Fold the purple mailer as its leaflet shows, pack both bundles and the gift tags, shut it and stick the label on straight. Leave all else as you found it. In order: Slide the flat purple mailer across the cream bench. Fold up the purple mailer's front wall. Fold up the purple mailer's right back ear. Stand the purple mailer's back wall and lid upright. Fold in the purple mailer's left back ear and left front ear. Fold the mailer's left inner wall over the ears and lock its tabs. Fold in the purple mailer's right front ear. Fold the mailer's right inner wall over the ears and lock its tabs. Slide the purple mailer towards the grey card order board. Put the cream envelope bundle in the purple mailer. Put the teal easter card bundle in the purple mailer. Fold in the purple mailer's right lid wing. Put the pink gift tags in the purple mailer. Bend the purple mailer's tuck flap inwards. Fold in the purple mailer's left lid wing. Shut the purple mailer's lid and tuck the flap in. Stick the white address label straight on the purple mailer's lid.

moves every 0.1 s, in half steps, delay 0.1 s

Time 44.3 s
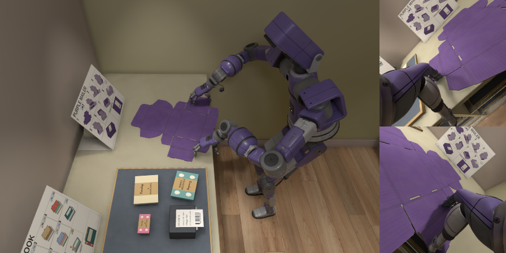C547 R524794575503599512401504487096t515488623i523592627m504606625r487606622e602737623 L524793475504599488599494487096t515512623i521394624m504394625r487393622e589734415

R474490516499528494500i499510498 L405492519500522500500e455480543
R473496518501528496500i498513497 L401498518500524500500
R474498516500526498500i498512497 L399498517500524502500
R483500510500518498500 L399498519500524502500
L403498518500522502500
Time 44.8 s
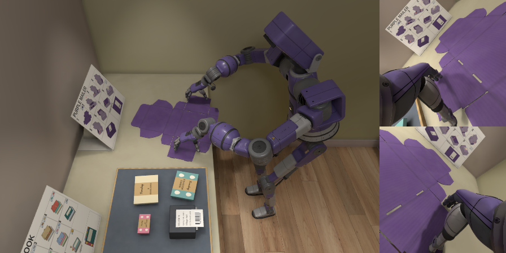C547 R518793579509599510401508509096t515488623i521605624m504606625r487606622e598741619 L498792480502599486594494467096t515512623i521394624m504394625r487393622e577729430

L440500512500514502500
L477500503
L499502498
R500500500
hold
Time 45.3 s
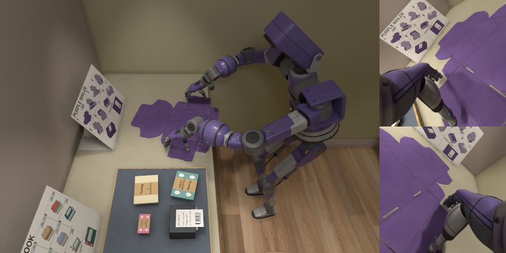C547 R518793579509599510401508510096t515488623i521605624m504606625r487606622e597741619 L491791481500599486592494461096t515512623i521394624m504394625r487393622e574729437

hold
L500502502
R498500500 L500504500
hold
L500502500
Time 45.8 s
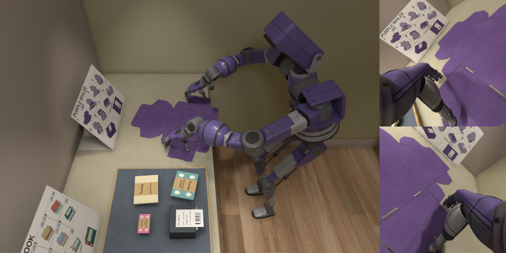C547 R517793579509599510401508510096t515488623i521605624m504606625r487606622e597741618 L490792481500599486592494461096t515512623i521394624m504394625r487393622e574729437

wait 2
R500508502500502502500 L500510500
R499516504 L500518500
R499518504501502502500 L500524498
R498516501503502505500 L500522498
L500514498
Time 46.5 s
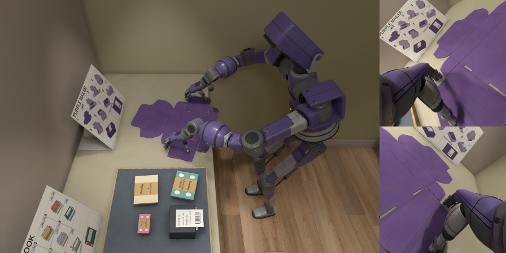C547 R517796580507599511401506511096t515488623i521605624m504606625r487606622e598742618 L490796481500599486592494461096t515512623i521394624m504394625r487393622e574731438

R500504500500502500500
L500502500
hold
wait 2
R502502499 L502502500
R505502497 L506504501
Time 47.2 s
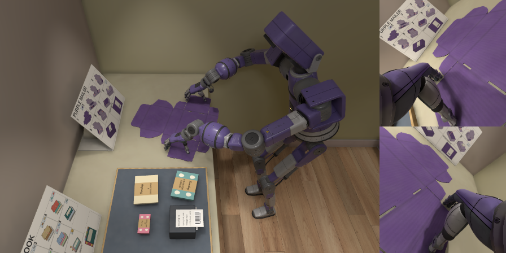C547 R517797580507599511401505512096t515488623i521605624m504607625r487606622e598743618 L491797481500599486592495461096t515512623i521394624m504394625r487393622e574731438

R507502496m500499500 L508504502500500498500
R508502494 L510502500m501501501
R508504494500496500500 L521504499500498498500
R510504492500492500500m501498501 L541504491500492498500
R514502493500488500500i501499501m501498501 L559504487500488498500m501504501
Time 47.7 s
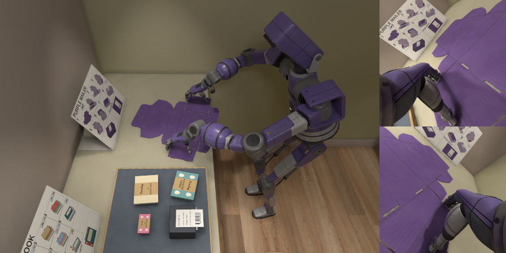C547 R519797578506599512401504510096t515488623i520607624m503607625r487606622e599743618 L495797481500599487593495464096t515512623i521393624m504391625r487393622e576732434

R514502493499484498500 L563504484499486498500i501502501
R514504493499484498500i501498501 L563502484499486498500m501505501
R512504493500486498500i501498501 L561502486499486498500i501503501
R512504491500486498500 L561502484500484498500
R513504489499484498500i502497501 L563504484501484496500i500503501
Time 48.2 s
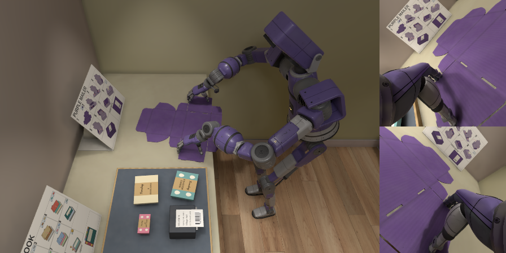C547 R522797577504599512400504497096t515488623i520607624m504606625r487606622e601740621 L511796477501599487597496476096t515512623i522394624m505393625r487393622e585735422

R515504489499484498500i502496501 L563504484499486496500m500505501
R515504489500484498500m501498500 L563502486499486496500i499503501m499505501
R513506489500486498500 L557502487499486498500m499506501
R511506490499488496500i501497501 L548502489499488498500
R510504492499490496500i501496502m501497501 L537504492499490498500m499506500
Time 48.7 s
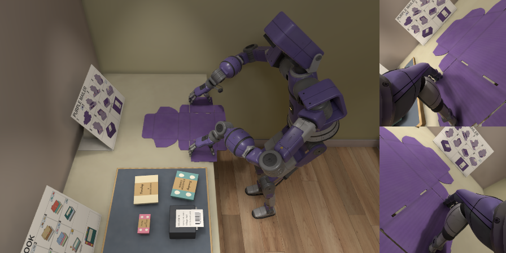C547 R524797575502599513401504485096t515488623i521606624m503607625r487606622e603738623 L526796474503599487599496487096t515512623i521396625m505393626r487393622e592737415

R508504492 L529504492499492498500
R506504493500494498500m502496501 L520502494i499500500m499506500
Rm502495501
R504506499 Lm499506501
Rm502495501 L502502499500498498500
